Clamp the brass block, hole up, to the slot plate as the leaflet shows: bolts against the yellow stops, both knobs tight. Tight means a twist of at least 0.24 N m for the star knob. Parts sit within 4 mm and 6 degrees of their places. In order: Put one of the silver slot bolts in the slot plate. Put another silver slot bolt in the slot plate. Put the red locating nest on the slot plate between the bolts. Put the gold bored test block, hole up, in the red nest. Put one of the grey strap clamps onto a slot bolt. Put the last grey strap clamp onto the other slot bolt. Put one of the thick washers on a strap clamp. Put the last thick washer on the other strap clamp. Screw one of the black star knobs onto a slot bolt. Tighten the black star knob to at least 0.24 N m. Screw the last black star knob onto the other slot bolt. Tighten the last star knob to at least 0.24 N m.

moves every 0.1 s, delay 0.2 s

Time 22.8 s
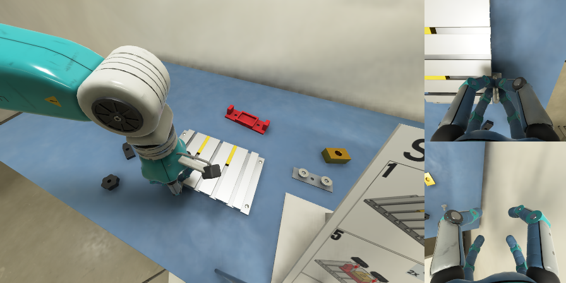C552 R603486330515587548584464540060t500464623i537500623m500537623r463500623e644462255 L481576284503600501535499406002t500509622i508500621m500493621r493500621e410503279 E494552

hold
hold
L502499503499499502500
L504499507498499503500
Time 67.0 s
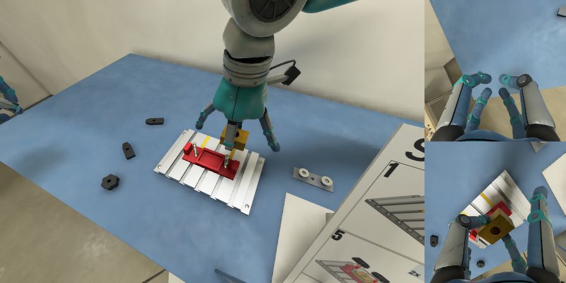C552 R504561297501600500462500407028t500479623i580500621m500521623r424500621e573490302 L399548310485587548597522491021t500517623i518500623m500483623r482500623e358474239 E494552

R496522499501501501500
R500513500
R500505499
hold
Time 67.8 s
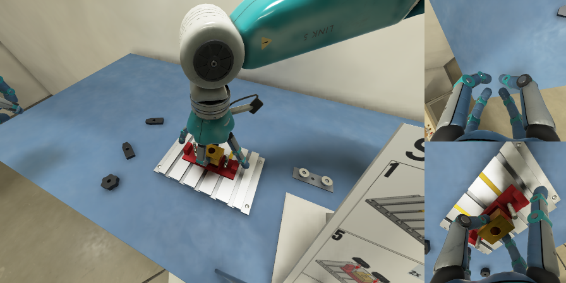C552 R498572296500600501460501409028t500479623i580500620m500521623r424500621e568497299 L399548310485587548597522491021t500517623i518500623m500483623r482500623e358474239 E494552

R499499501495500498500
R498500502491500498500
R498502503491500498500
R499502501494500499500
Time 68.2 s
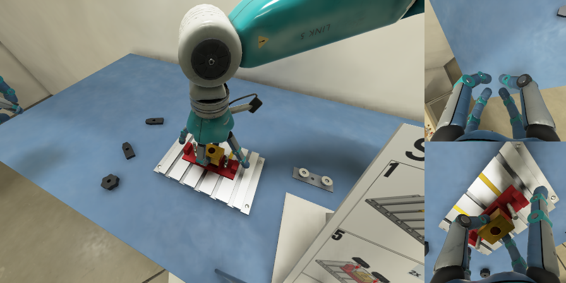C552 R498573297502600496460497409028t500479623i580500620m500521623r424500621e567497299 L399548310485587548597522491021t500517623i518500623m500483623r482500623e358474239 E494552

R500502500497500500500
R500503500499500500500
R499501501
R499499501501500500500
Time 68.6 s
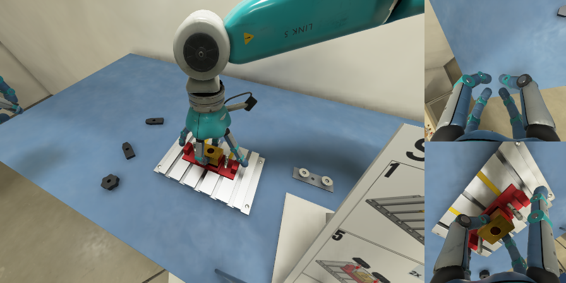C552 R498574297504599488459490409028t500479623i580500620m500521623r424500621e565498298 L399548310485587548597522491021t500517623i518500623m500483623r482500623e358474239 E494552

R499499500506500501500
R500501497510500501500
R501501497509500501500
R501500497506500501500
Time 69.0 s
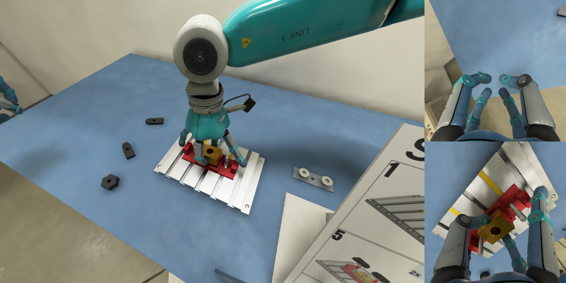C552 R498575297503600493460495409028t500479623i580500620m500521623r424500621e566498298 L399548310485587548597522491021t500517623i518500623m500483623r482500623e358474239 E494552

R501501497
R501502498
R501501498
hold
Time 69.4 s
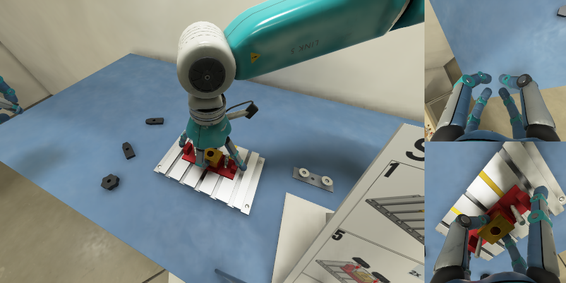C552 R498577297502600500460501409028t500479623i580500620m500521623r424500621e566499298 L399548310485587548597522491021t500517623i518500623m500483623r482500623e358474239 E494552

hold
R500500499t500513494i503500498m500481491r501500501
Rt500505498i501500499m500493497r501500500
Rt500499500i501500500m500501500r501500500
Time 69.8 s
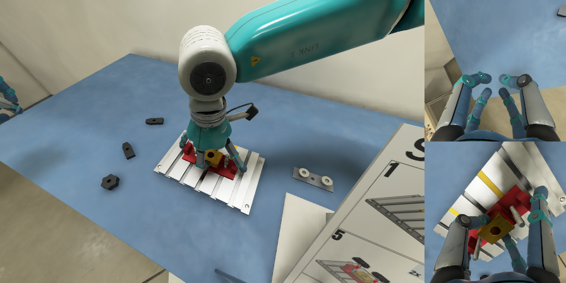C552 R498577296502600500460501409028t500479623i580500620m500521622r424500621e566499298 L399548310485587548597522491021t500517623i518500623m500483623r482500623e358474239 E494552

Rt500498500i501500500m500502500r500500499
Rt500497500m500503500r499500500
Rt500496500m500504500
Rt500495500i506500496m500506501r492500496
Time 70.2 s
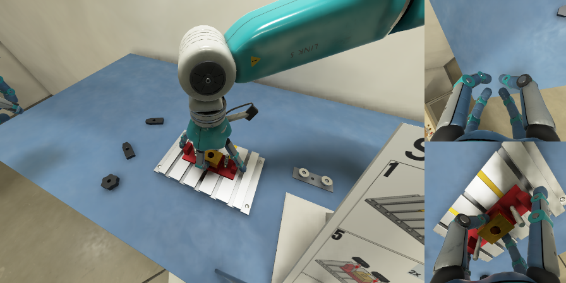C552 R498577296502600500460501409032t500477623i580500620m500522622r424500621e566499298 L399548310485587548597522491021t500517623i518500623m500483623r482500623e358474239 E494552

Rt500497500i511500493m500507501r488500493
Rt500498500i510500494m500508501
Ri512500491m500508502r490500493
Ri508500494m500503501r492500494
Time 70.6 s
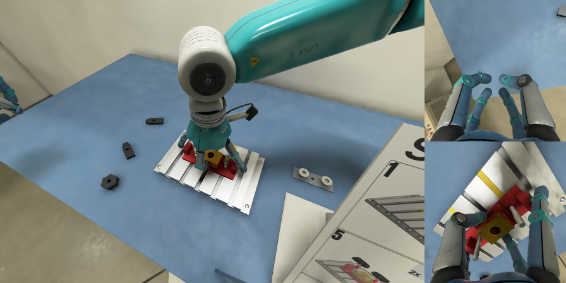C552 R498577296502600500460501409040t500472623i584500618m500525622r415500617e566499298 L399548310485587548597522491021t500517623i518500623m500483623r482500623e358474239 E494552

R500498500i506500495m500499500
Ri504500496m500497500r496500497
Rr497500498
Ri503500497
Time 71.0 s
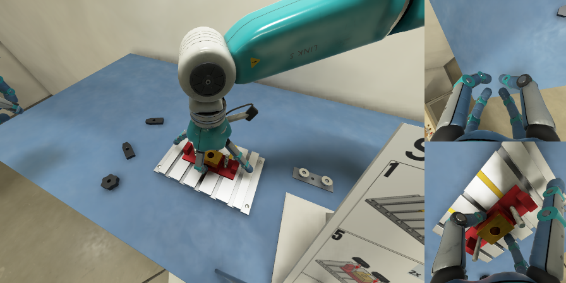C552 R498577296502600500460501408045t500472623i594500611m500530623r407500611e566499298 L399548310485587548597522491021t500517623i518500623m500483623r482500623e358474239 E494552

Rr499500499 Lt500501500i501500500r499500500
Ri503500497 Lt500508503i511500503m500492503r488500503
Ri503500497 Lt500526506i535500505m500474506r462500504
Lt500541503i556500498m500456503r441500496
Lt500545497i561500487m500454497r441500488
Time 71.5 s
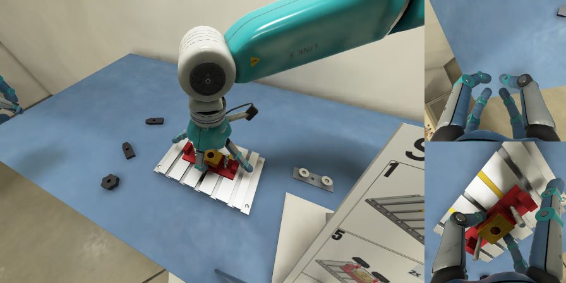C552 R498577297502600500460501409043t500472623i593500612m500528623r405500609e566499298 L399548310485587548597522491030t500522625i523500625m500479625r477500625e358474239 E494552

Ri505500495 Lt500532494i543500485m500467494r455500482
hold
Li511500493r488500491
Ri503500497 Li509500494r494500495
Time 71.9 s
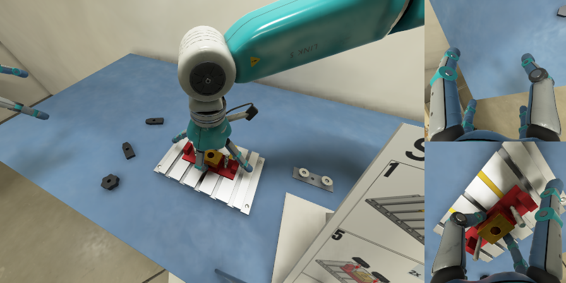C552 R498577297502600500460501409043t500472623i593500612m500528623r404500609e566499298 L399548310485587548597522491124t500570624i585500617m500432625r413500616e358474239 E494552

Ri503500497 Li507500494r496500497
R500498499 L501499500t500495500m500504500
R500492499 L505501502500500499500t500487500m500512500
R501483499 L511503505501499498500t500487500m500512500
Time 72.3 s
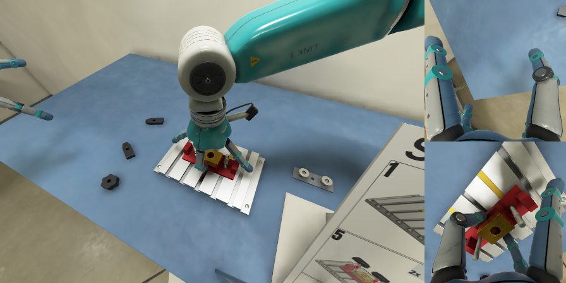C552 R498577297502600500460501409043t500472623i593500612m500528623r404500609e566499298 L399548310485587548597522491126t500573623i594500610m500428623r404500609e358474239 E494552

R502468500500499500500 L522508511502499496500t500490500m500511500
R506459501501498500500 L531512515503498494500t500493500m500511500
R522466507504492499500 L538515518503498493500t500495500m500511500
R539478512506486498500e534473508 L541516520503498493500t500495500m500511500
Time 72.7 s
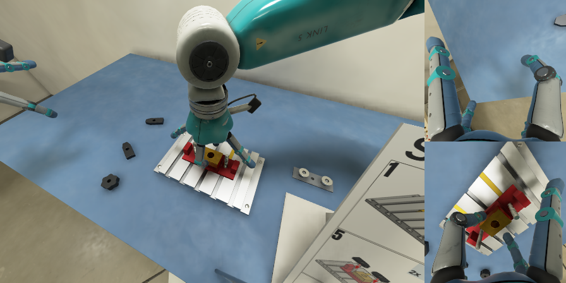C552 R499568297502600500461501408043t500472623i593500612m500528623r404500609e569493301 L406551313488586549598518492103t500558623i593500612m500442623r405500609e361481245 E494552

R548486516507484498500 L543517521502498492500t500495500m500511500
R548488516508483498500 L542517521501498492500t500493500m500510500
R547490515508483497500 L541516520497498493500t500492500m500505500
R548490516508483496500 L542516521492497494500t500492500m500504500
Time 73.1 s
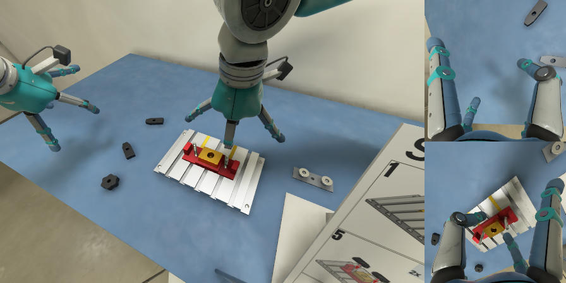C552 R515559303503599510479510403043t500472623i593500612m500528623r404500609e585483303 L423559322496586551600507496083t500552623i593500612m500455624r405500609e371493255 E494552

R548491517508483496500 L542516523484496496500t500492500
R548492516508484496500e538477488 L540515523478496497500t500501500i503500497m500506499
R546492515507484495500 L537513521476497499500t500496499i502500499m500512497r501500501
R544492514507485495500 L531511517476497500500t500498500i504500497m500503500r499500499
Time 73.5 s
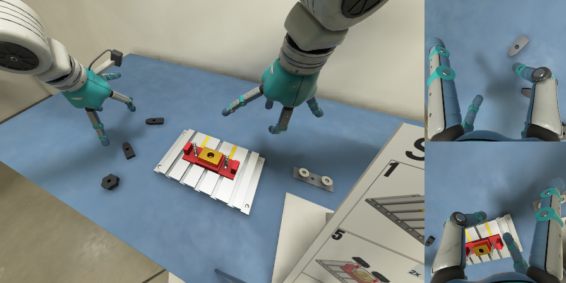C552 R535556310503597523505523403043t500472623i593500612m500528623r404500609e603473299 L441567332501593536600499501069t500542623i593500612m500460624r405500609e389499270 E494552

R545492514507485494500 L523507511480497500500t500496500i503500497m500496501
R547492515507485494500 L514503507487498500500i503500498
R547491516508485493500e532481476 L506501503493499501500i502500498
R547491515508485493500e528482475 L501500501m500498500
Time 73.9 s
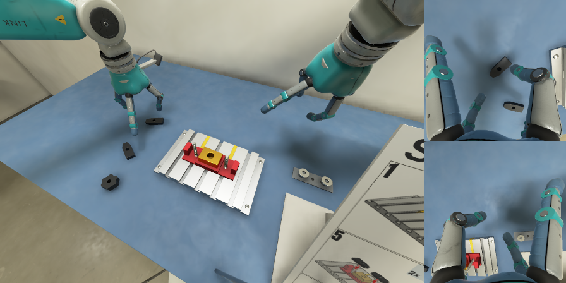C552 R555553318504594534529531410043t500472623i593500612m500528623r404500609e618466290 L454572337501600504600499505063t500540623i594500610m500463623r405500610e410499281 E494552

R546491515508485492500e525483475 L500499500500500500500i501500499
R543492514507486492500e522485476
R533493511505490494500
R522495507503494496500
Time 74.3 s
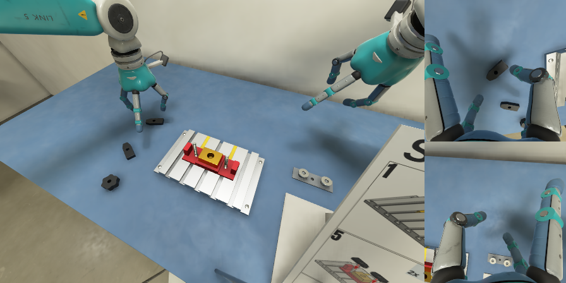C552 R575550325505589545552536423043t500472623i593500612m500528623r404500609e629458280 L455572338500600500600500505066t500539623i596500608m500460623r405500610e413499282 E494552

R511497503502496498500
R505498501
hold
hold
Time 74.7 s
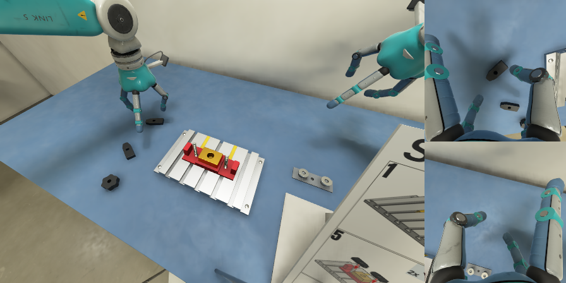C552 R583549328505587550561537429043t500472623i593500612m500528623r404500609e632457276 L455572338500600500600500506066t500539623i596500609m500460623r405500610e413499282 E494552

L500504499m500501500
L500511499
L501519499
L501522499
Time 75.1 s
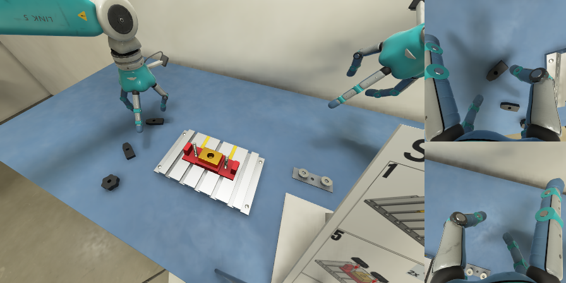C552 R583549328505587550561537429043t500472623i593500612m500528623r404500609e632457276 L455574338500600500600500506065t500539623i596500609m500460623r405500610e414500281 E494552

L501520498
L500514499
L500506499
hold
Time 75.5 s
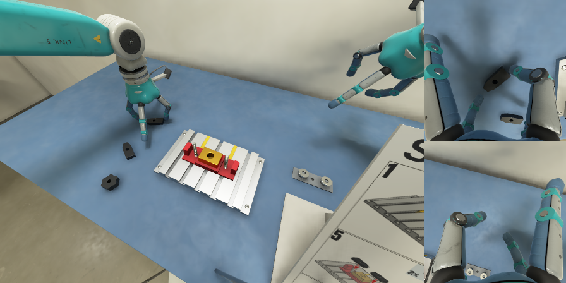C552 R583549328505587550560537429043t500472623i593500612m500528623r404500609e632457276 L455583338500600500600500506065t500539623i596500609m500461623r405500610e418504280 E494552

hold
Lt500496500m500505500
L500499500t500488500m500513500
Lt500488500
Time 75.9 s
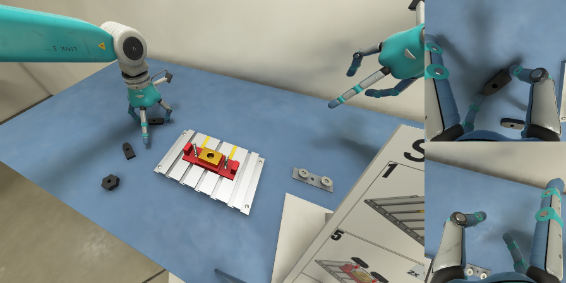C552 R583549328505587550560537429043t500472623i593500612m500528623r404500609e632457276 L455584338500600500600500506064t500539623i596500609m500462624r405500610e419504280 E494552

Lt500497500m500505499r499500499
Lt500494498i497500502m500511496r501500500
Lt500488495i495500504m500520492r503500503
Lt500484493i495500504m500523490r505500504
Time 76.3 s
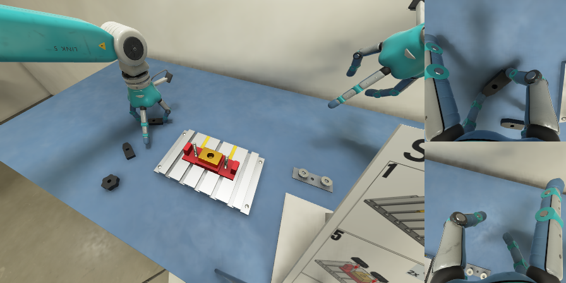C552 R583549328505587550560537429043t500472623i593500612m500528623r404500609e632457276 L455584338500600500600500506050t500532624i595500609m500468624r406500610e419504280 E494552

Li495500504m500522491r505500504
Lt500483494i495500504m500524491r505500504
Li494500504r505500503
Li494500504
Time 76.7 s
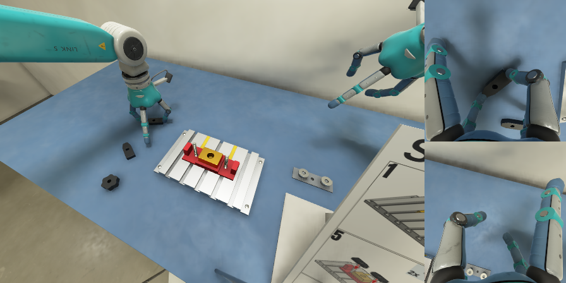C552 R583549328505587550560537429043t500472623i593500612m500528623r404500609e632457276 L455584338500600500600500506048t500531622i589500614m500470623r411500615e419504280 E494552

L500497499i494500504r502500501
L500492499i494500503r505500503
L502485498500501500500i494500503r506500503
L510477492500503500500i494500503
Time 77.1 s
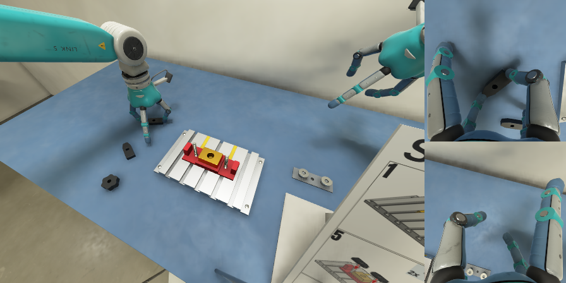C552 R583549328505587550560537429043t500472623i593500612m500528623r404500609e632457276 L455583338500600500600500506048t500531623i583500618m500469623r416500618e418503280 E494552

L519470485500505500500i495500503r504500502
L526467478500506500500r504500502
L530468475500507500500
L533471473500508500500
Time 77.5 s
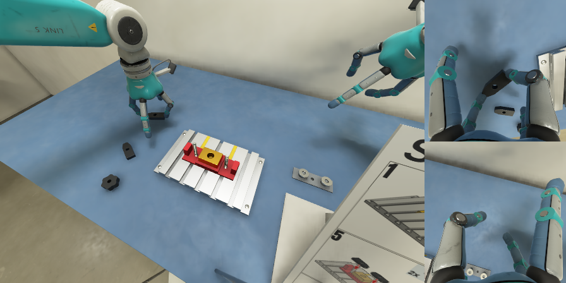C552 R583549328505587550560537429043t500472623i593500612m500528623r404500609e632457276 L462572332500600501600500499048t500531623i577500622m500469623r422500621e413499282 E494552

L536474472499509500500
L537479470499510500500
L538482469500510500500
L539488468500510500500
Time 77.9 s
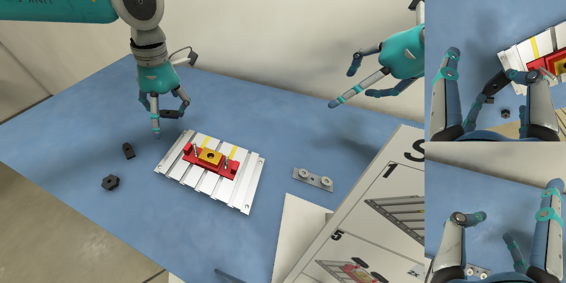C552 R583549328505587550560537429043t500472623i593500612m500528623r404500609e632457276 L477562320500600500599500486048t500531623i576500622m500469623r424500622e415496284 E494552

L540493468500510500500
L540498468500510500500
L539502468500510500500
L536506470500509499500
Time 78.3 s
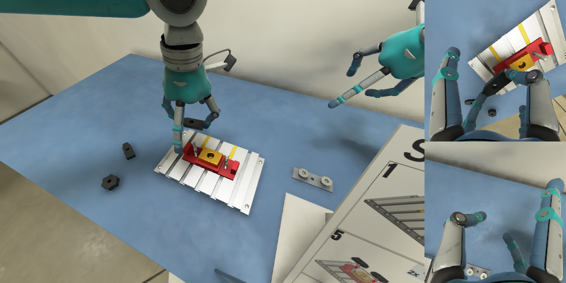C552 R583549328505587550560537429043t500472623i593500612m500528623r404500609e632457276 L494559307500600501596500471048t500531623i576500622m500469623r424500622e425497285 E494552

L532508473500508499500
L524507480500506500500
L515504487500504500500e514507496
L507501494
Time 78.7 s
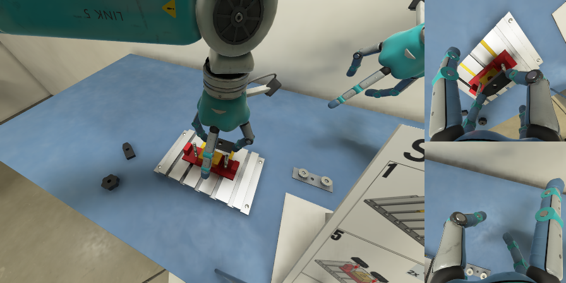C552 R583549328505587550560537429043t500472623i593500612m500528623r404500609e632457276 L507562296500600501592500460048t500531623i575500622m500469623r424500622e436500284 E494552

hold
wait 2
L500499499
L500501499
L500503498
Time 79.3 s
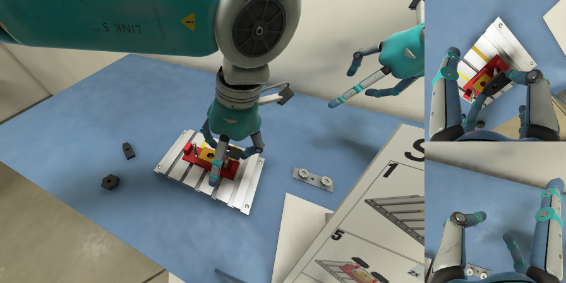C552 R583548328505587550560537429043t500472623i593500612m500528623r404500609e632457276 L509563294500600500591500459048t500531623i575500622m500469623r424500622e438501283 E494552

L500504498
L499504499
L499504499
L500504499
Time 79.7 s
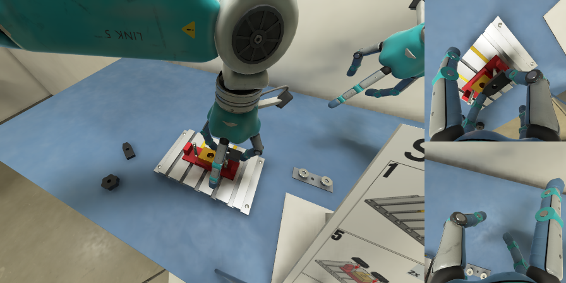C552 R583548328505587550560537429043t500472623i593500612m500528623r404500609e632457276 L509565294500600500591500459048t500531623i575500622m500469623r424500622e438502282 E494552

L500504499
L500504499
L500504499
L500504499
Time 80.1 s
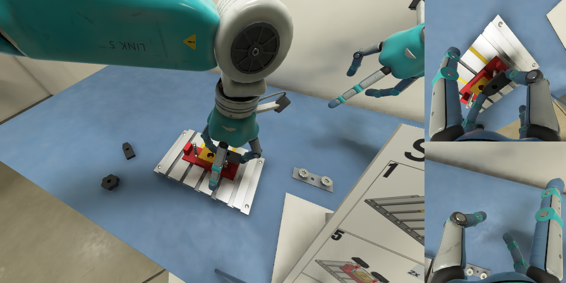C552 R583548328505587550560537429043t500472623i593500612m500528623r404500609e632457276 L509567294500600500591500459048t500531623i575500622m500469623r424500622e438503282 E494552

L500504499500501500500
L500504499
L500504499
L500503499
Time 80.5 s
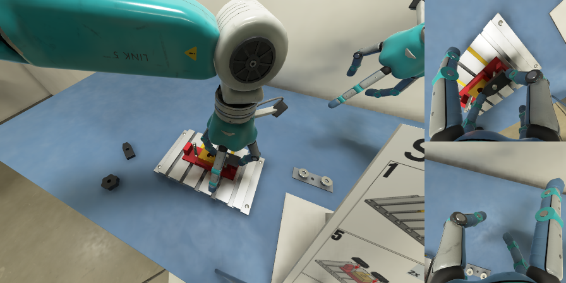C552 R583548328505587550560537429043t500472623i593500612m500528623r404500609e632457276 L509570294500600500591500458048t500531623i575500622m500469623r424500622e438504281 E494552

L500503500
L500502500
hold
hold
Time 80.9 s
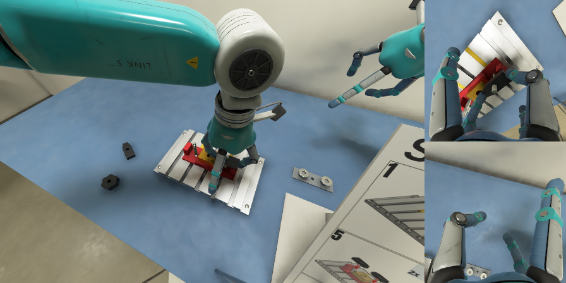C552 R583548328505587550560537429043t500472623i593500612m500528623r404500609e632457276 L509572294500600500591500458048t500531623i575500622m500469623r424500622e439504281 E494552

hold
Lt500491497m500513496
Lt500499500m500501500
Lt500502500m500499500
Lt500503500m500498500
Lt500503500m500497500
Lt500504500i506500497m500495500r494500497
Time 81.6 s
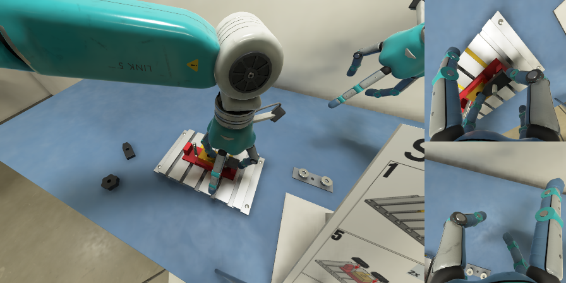C552 R583548328505587550560537429043t500472623i593500612m500528623r404500609e632457276 L509572294500600500591500458053t500533623i575500622m500467623r424500622e439504281 E494552

L500499499i512500493r488500493
Lr484500490
Li511500493r489500493
Li511500492r490500493
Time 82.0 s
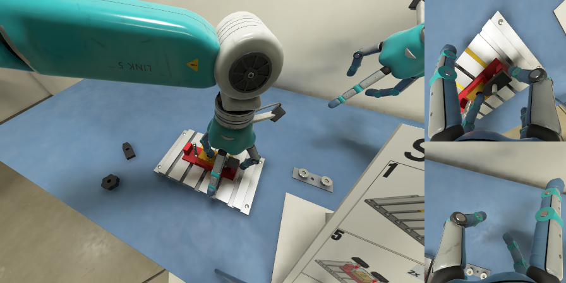C552 R583548328505587550560537429043t500472623i593500612m500528623r404500609e632457276 L509572294500600500591500458061t500537623i584500617m500463623r414500617e439504281 E494552

Li509500493r494500495
hold
hold
L500492499
